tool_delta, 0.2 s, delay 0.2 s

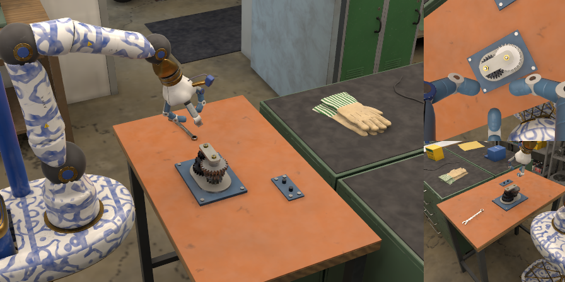R -66 847 1338, 34 93 17, -52 33 -78, 40, tips 0 -28 133, 24 14 132, -24 14 133. Base. Camera 1078, -1 57 82, 100 2 0

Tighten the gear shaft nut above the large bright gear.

done
